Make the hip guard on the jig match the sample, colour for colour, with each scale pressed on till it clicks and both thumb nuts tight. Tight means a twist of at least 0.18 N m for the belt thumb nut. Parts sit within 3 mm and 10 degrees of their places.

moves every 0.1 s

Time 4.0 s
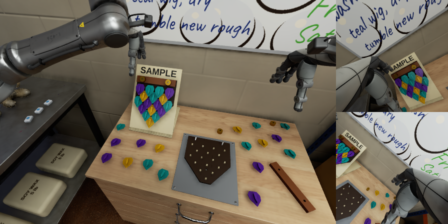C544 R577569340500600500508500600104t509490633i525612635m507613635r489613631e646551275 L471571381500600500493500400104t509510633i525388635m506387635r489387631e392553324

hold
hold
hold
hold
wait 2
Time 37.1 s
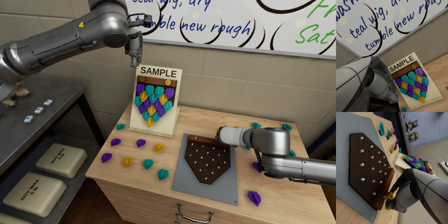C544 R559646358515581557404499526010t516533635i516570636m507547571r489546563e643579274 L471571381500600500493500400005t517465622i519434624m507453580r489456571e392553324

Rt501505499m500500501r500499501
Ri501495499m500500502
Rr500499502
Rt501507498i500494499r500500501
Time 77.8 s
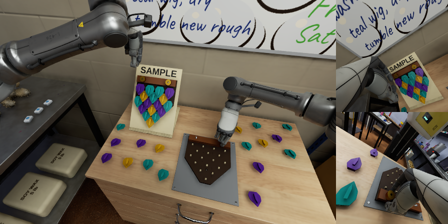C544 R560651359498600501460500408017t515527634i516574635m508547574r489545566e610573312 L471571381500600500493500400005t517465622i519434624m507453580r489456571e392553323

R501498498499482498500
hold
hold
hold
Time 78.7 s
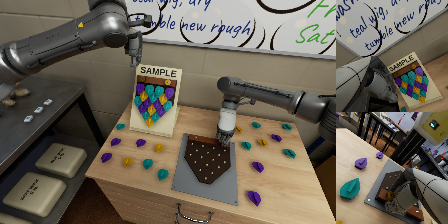C544 R560651359500600500468500405016t515527634i516573635m507547575r489544566e606572315 L471571381500600500493500400005t517465622i519434624m507453580r489456571e392553323

R500498500500502500500t501505500r500499505
R500498499501502500500t501505500
R500498499501502500500t500501500i500498500
R500499499500503500500t500504499i500493499m500500499r500500499
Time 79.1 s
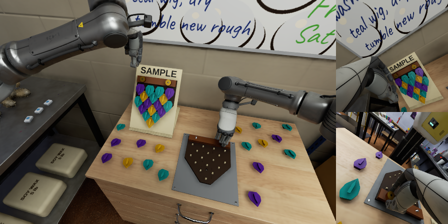C544 R560650359500600501466501406012t516532634i516574635m507547580r489543571e607572314 L471571381500600500493500400005t517465622i519434624m507453580r489456571e392553323

R500499499500508500500t500508498i501489498m500500496r500500497
R500499499500526500500t501510497i502488497e514499491
R501500499500544500500t500509497i501489497m500500497r500500497
R501499498500552500500t500509497m500500497r500500497
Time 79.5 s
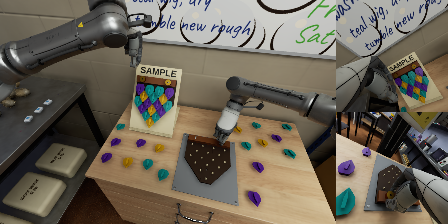C544 R560651359501600500433501425008t516534633i517571635m507547576r489543568e614572310 L471571381500600500493500400005t517465622i519434624m507453580r489456571e392553323

R501499498501554501500t501509498m500500497r500500497e539496469
R501499499501554501500t500509498m500500497r500500497
R501499500501553501500t501509498m500500497r500501497
R501500500501547501500t501509498m500500497r500501497e524487476
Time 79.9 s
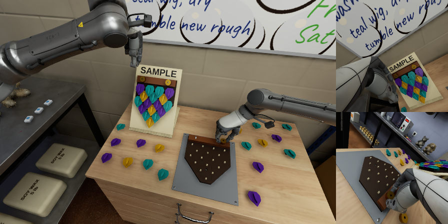C544 R560650360502600499400502497008t516534634i516571635m507547572r489544564e630568297 L471571381500600500493500400005t517465622i519434624m507453580r489456571e392553324

R501500500501541501500t500509498m500500497r500501497
R500500500501538501500t500509498m500501497e514496483
R499500500501537501500t500509498r500501498e512523478
R499500499502537500500t500510497e510544472
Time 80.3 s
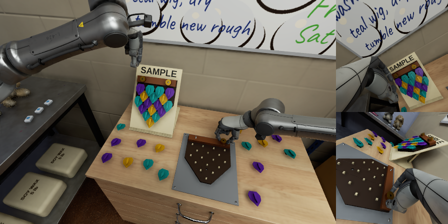C544 R560650360501600498416502554009t516533634i516570635m507548568r489545561e637568288 L471571381500600500493500400005t517465622i519434624m507453580r489456571e392553324

R500500499502541500500t500510497m500501499r500502499
R500500500502547500500t501511497
R499500501502552500500t501511497
R500500501502555499500t500510497
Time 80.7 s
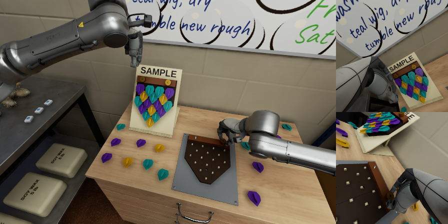C544 R559650360500600498470501595010t516532634i516569634m507549567r489547560e636590280 L471571381500600500493500400005t517465622i519434624m507453580r489456571e392553324

R500500501501555499500t500511497i501493498e468543513
R500500501501554499500t501511497
R500499500501545498500t501512497i501494499
R499499500500525498500t501513497i501495499
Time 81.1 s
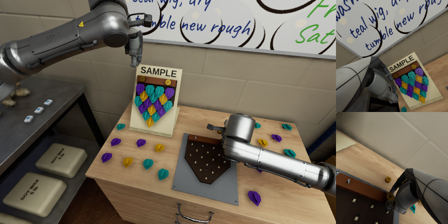C544 R560650360498600500545501589011t515531634i517568634m507549567r489547560e622606285 L471571381500600500493500400005t517465622i519434624m507453580r489456571e393553324

Rt501513497
Rt501513497
Rt501512497
R500499499500500500500t501512497
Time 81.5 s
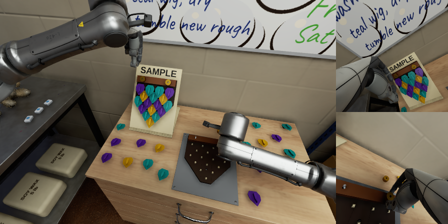C544 R560650360499600499550501586011t515531634i517568635m507549567r489547560e619607286 L471571381500600500493500400005t517465622i519434624m507453580r489456571e392553324

Rt501512497
Rt502513496
hold
R500499499
Rt501511497
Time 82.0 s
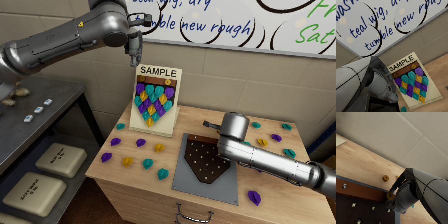C544 R560650359499600499550501586010t516533634i517569635m507549567r489547560e620607286 L471571381500600500493500400005t517465622i519434624m507453580r489456571e392553324

Rt502512497i501493498
hold
Rt501509498i500494499
R500499501500498500500t500504499i500498499
R501499502501496499500t500499500i500501500
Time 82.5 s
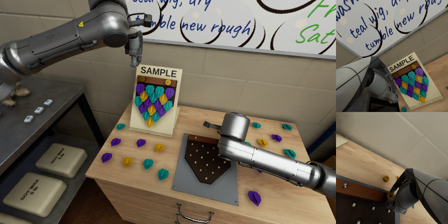C544 R560650359499600499549501587011t515531634i517569635m507549567r489547560e620607286 L471571381500600500493500400005t517465622i519434624m507453580r489456571e392553324

R501499502501493499500
R500499501500489500500i500502500
R500499500500473500500t500502499i500502500
R501498499500456500500t500501499e533469485
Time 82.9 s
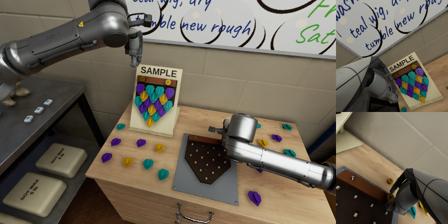C544 R560650360501600499519501598016t515528634i517571635m507549567r489547560e625603283 L471571381500600500493500400005t517465622i519434624m507453580r489456571e393553324

R501498498500449500500t500502499
R501498498500447501500t500503499
R500498498500446502500e522450501
R500498499500447502500t500501500
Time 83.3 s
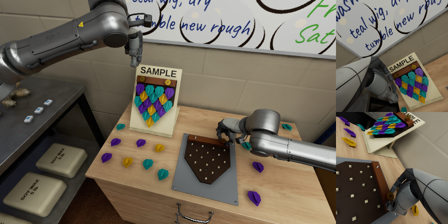C544 R559650360502600499442502582014t515530633i517572635m507549567r489547560e637585281 L471571381500600500493500400005t517465622i519434624m507453580r489456571e392553324

R501497499500453502500t500499500m500499503r500499502
R501497500499460502500t500498501m500499504r500499503
R501497500499462501500m500499504r500498504
R500497499500461501500r500499502
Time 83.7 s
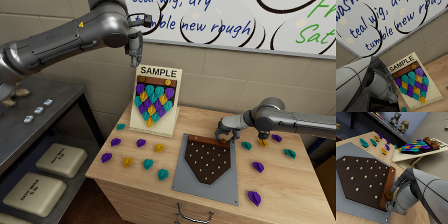C544 R560650360502600501405502532015t515528634i517573635m507547571r489545564e636566290 L471571381500600500493500400005t517465622i519434624m507453580r489456571e392553324

R499497498499460501500
R498497498499456501500i500500501
R498498498499451500500
R498499498498447500500i500498500
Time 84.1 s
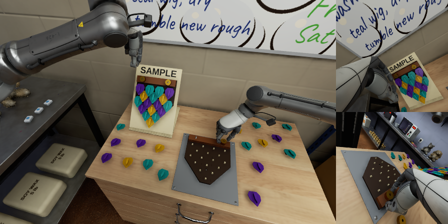C544 R560650360500600502407501464016t515528634i516574636m507547572r489545564e627570299 L471571381500600500493500400005t517465622i519434624m507453580r489456571e392553324

R499499498498446500500
R499500498499447499500e455503536
R499501499499447499500
R500500499499458499500i500497499
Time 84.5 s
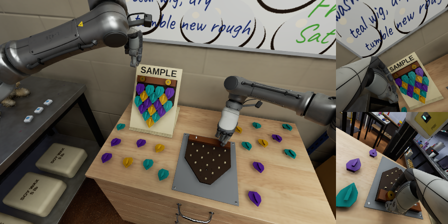C544 R560650359499600501459500409016t515528634i516574636m507547572r489545564e610572312 L471571381500600500493500400005t517465622i519434624m507453580r489456571e393553323

R500499499499480499500i501496499
Ri501496499
hold
R500500499500500499500i500496500
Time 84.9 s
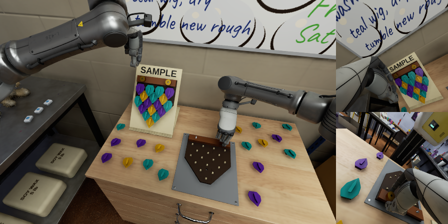C544 R560650359499600500468500405016t515528634i517573635m507547572r489545564e606572314 L471571381500600500493500400005t517465622i519434624m507453580r489456571e392553324

R500499499t501503500i500501500m500500508r500498507
R500498499500501500500t501505500
R500498499501502500500i500502500r500499506
R500498498501502500500t500501500i500498500
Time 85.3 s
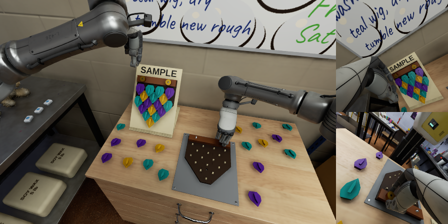C544 R560650359500600501466501406012t516533634i517575635m507547579r489543571e607572314 L471571381500600500493500400005t517465622i519434624m507453580r489456571e392553323

R500498498500503500500t500504499i500493499m500500499r500501499
R501499499500504500500t500508498i501488498m500500496r500500497
R501500499500516500500t500499500i500501500m500500501r500500501
R500500499500536500500t500502499i500497499m500500501r500500501e521500486
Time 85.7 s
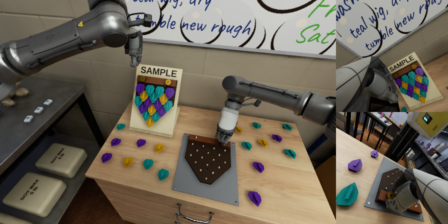C544 R560650359501600500449501414010t516533634i517572635m507547578r489543570e609572313 L471571381500600500493500400005t517465622i519434624m507453580r489456571e393553323

R500499499500549500500t500506498i501493498m500500499r500501499
R501499499500553500500t501510497i501489497r500500497
R501499499501554501500t500509498m500500497r500500497e537495469
R500499499501554501500t500509498m500500497r500500497
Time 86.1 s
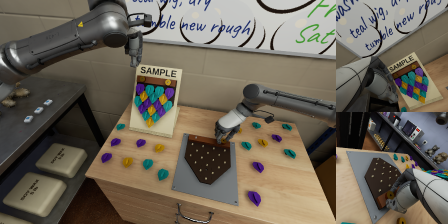C544 R560650360502600499403502477009t516535633i517571635m507547576r489544568e624570301 L471571381500600500493500400005t517465622i519434624m507453580r489456571e392553324

R500499499501551501500t500509498m500500497r500500497
R500499500502544501500t500509498i501491498m500500497r500500497e522488477
R500499500502539501500t500509498m500500497r500501497
R499499500501537501500t500509498m500500497r500501497e513507481
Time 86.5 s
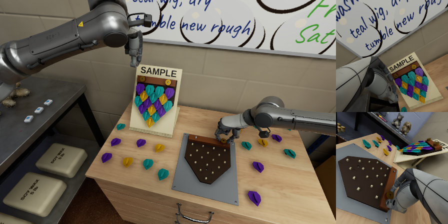C544 R560650360502600499409502542009t516534634i517571635m507547572r489544564e635565292 L471571381500600500493500400005t517465622i519434624m507453580r489456571e392553324

R498499499501537501500t500509497m500500497r500501497e511533475
R499500499502539501500t501510497m500500497r500501497
R499500499502543500500t501510497m500501497
R499499500501550500500t501510497r500501499
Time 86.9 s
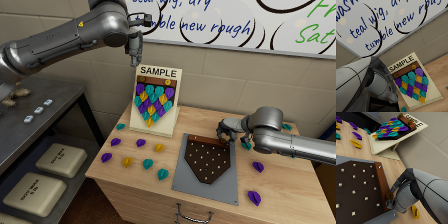C544 R560650360500600498451502587009t516533634i517570635m507548568r489546561e638581282 L471571381500600500493500400005t517465622i519434624m507453580r489456571e392553324

R499499500502554500500t501510497
R499500501502554499500
R500500501501554498500
R500499501500552498500t501512497i500496499
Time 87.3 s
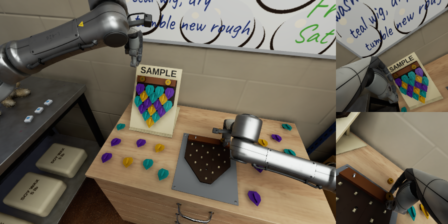C544 R560650360498600499530501595011t515531634i517567634m507548568r489546560e627601282 L471571381500600500493500400005t517465622i519434624m507453580r489456571e392553324

R499499500500536498500t501512497
hold
Rt502513497
R499499501500500499500t502513497
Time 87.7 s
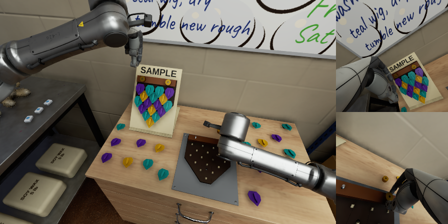C544 R560650360499600500551501586011t515531634i517567634m507548568r489546560e619608285 L471571381500600500493500400005t517465622i519434624m507453580r489456571e392553324

R500499499500500500500t502513497
Rt502513497
Rt502514496
Rt502512497
Rt502512497
R499499501500499500500t501505499i501498500
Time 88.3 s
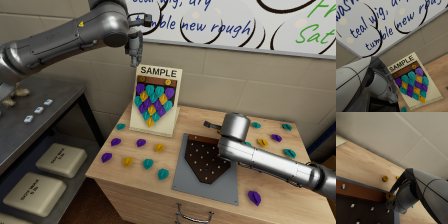C544 R560650359499600500551500586010t515532634i517568634m507548568r489546560e620608285 L471571381500600500493500400005t517465622i519434624m507453580r489456571e392553324

R499500502500497499500t500499500i500499500
R499499502500494499500i500501500
R499499501499490500500
R499499500499477500500t500501500i500502500
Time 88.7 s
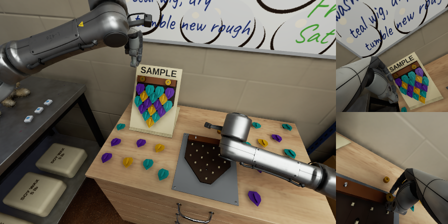C544 R560650360500600499543501590014t515528634i517569634m507548568r489546560e621607285 L471571381500600500493500400005t517465622i519434624m507453580r489456571e392553324

R499498500500461500500t500501500i500502500e531472487
R500497499500451501500t500501499i500501500
R501497498500447501500
R501498498500446501500
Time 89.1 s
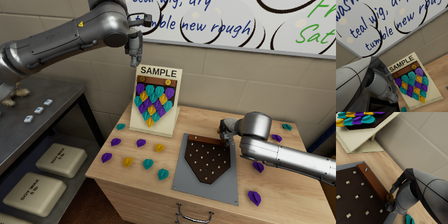C544 R559649360502600499476501597015t515528634i517570634m507548568r489546560e634592280 L471571381500600500493500400005t517465622i519434624m507453580r489456571e392553324

R501499499500446502500
R500498499500451502500t500499500i500501500m500499504r500499503e506442521
R501497499500458502500
R502497500499462501500r500499503
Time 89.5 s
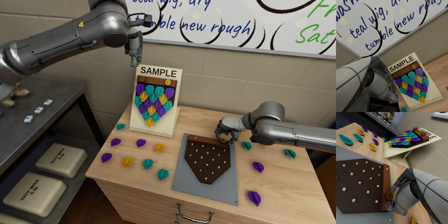C544 R560650360502600500417501555015t515528634i517571634m507547571r489545563e638570286 L471571381500600500493500400005t517465622i519434624m507453580r489456571e392553324

R501497500499461501500m500500502r500499502
R499497499499459501500
R498497498499456501500i500499500
R498498498499451501500
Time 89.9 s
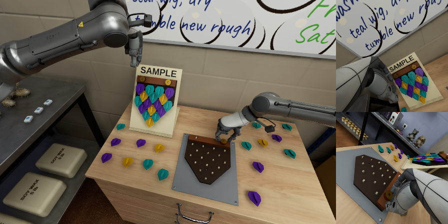C544 R560649360501600501400501497016t515528634i516573635m507547572r489544565e631568296 L471571381500600500493500400005t517465622i519434624m507453580r489456571e392553324

R498498498499447500500
R498499498499446499500i500497500e458508536
R499500498499446499500
R500500498498446499500i500496500e454500533
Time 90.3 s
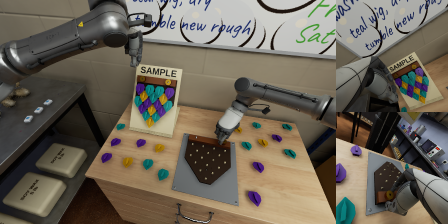C544 R560649360499600502433501426017t515528634i516574635m507547572r489544565e615572309 L471571381500600500493500400005t517465622i519434624m507453580r489456571e392553323

R500500498498455499500i501495499e460494528
R500499499499476499500
Ri501494499
hold
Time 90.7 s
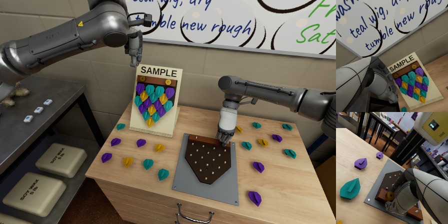C544 R560650359499600500468500405016t515528634i516573635m507547572r489544565e607570315 L471571381500600500493500400005t517465622i519434624m507453580r489456571e393553323

R501499499500499499500
Ri501495499
R500499499500500500500t500501501i500498500m499500508r500499507
R500498499500501500500t500503501i500499500
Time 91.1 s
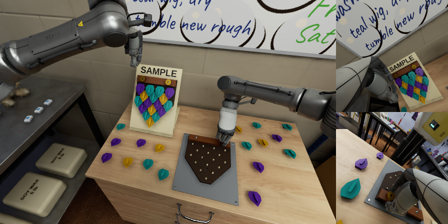C544 R560650360500600500468500405016t515528634i516573635m507547574r489544566e606570315 L471571381500600500493500400005t517465622i519434624m507453580r489456571e392553324

R500497499500502500500t501504501
R500498499500503500500t501505500i500499500m500500502
R500498499500503500500t500504499i501494499m500500499r500500499
R500499499500503500500t500506498i501489498m500500497r500500497
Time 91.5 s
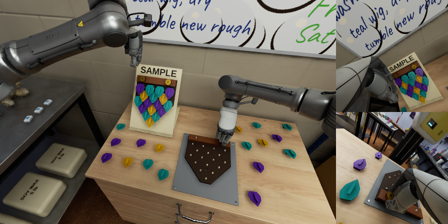C544 R560649360500600500465500406011t516533634i516573636m507547580r489543571e607570315 L471571381500600500493500400005t517465622i519434624m507453580r489456571e392553323

R500499499500512500500t501508497i502486497m500500496
R500499499500532500500t500507498m500500497r500500497
R501499499501547500500t500509498i501487497m500500497r500500497e532500478
R502499499501553500500t500509498m500500497r500500497
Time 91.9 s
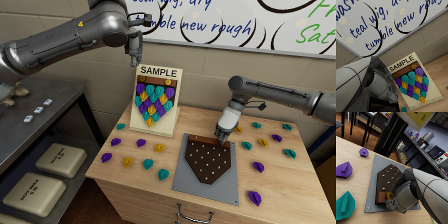C544 R560649359501600500429501430008t516534634i517571636m507547576r489543567e615570309 L471571381500600500493500400005t517465622i519434624m507453580r489456571e392553323

R501499499501554501500t500509498m500500497r500500497e537494470
R501499500501554501500t500508497m500500497r500501497
R501499501501551501500t500509497m500500497r500501497e528486474
R500500500501544501500t500509497i502487496m500500497r500501497
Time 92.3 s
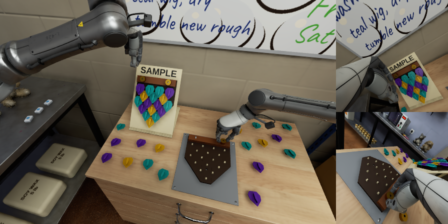C544 R560649360502600499400502502008t516534633i516571636m507547572r489544563e630564297 L471570381500600500493500400005t517465622i519434624m507453580r489456571e392553324

R501500501502537501500t500509498m500500497e514481486
R501500501502534501500t500509498m500501497r500501498
R500499500501533501500t500509498i501489497e513516480
R499499499501533501500t500510497m500501499r500502499e513544473
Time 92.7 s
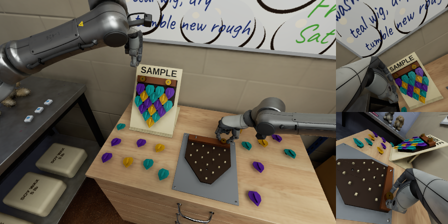C544 R560649360501600498415502553010t516533634i517569635m507548568r489545561e637562290 L471571381500600500493500400005t517465622i519434624m507453580r489456571e393553324

R500500499501535500500t500511497e508554473
R500500500501542500500t501511497
R500500501502550500500t501511497
R500499501502554499500t501510497
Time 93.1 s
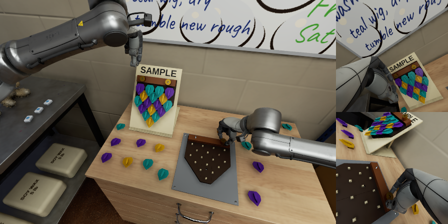C544 R559649360500600498462502593010t516532634i516569635m507548568r489547560e637584281 L471570381500600500493500400005t517465622i519434624m507453580r489456571e392553324

R500499501502554499500t501511497
R500500501501554499500
R500500500501552499500t501512497i501493498e462528525
R499499500501534498500
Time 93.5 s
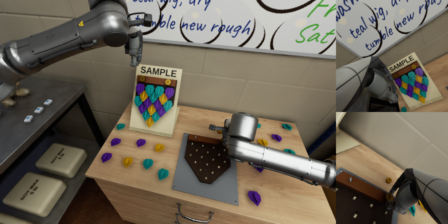C544 R560649360498600499541502591011t515530634i517567635m507548568r489547560e624601286 L471570381500600500493500400005t517465622i519434624m507453580r489456571e392553324

hold
hold
R501499500500501499500
hold
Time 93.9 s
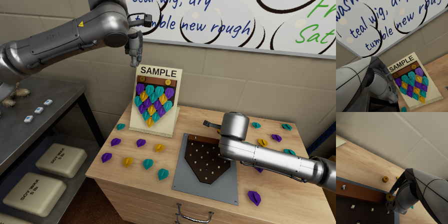C544 R560649360499600500551501586011t515530634i517567635m507548568r489547560e621603288 L471571381500600500493500400005t517465622i519434624m507453580r489456571e392553324

hold
R500499499500500500500
hold
Rt502514497i501494499
hold
Rt502512497i501495499
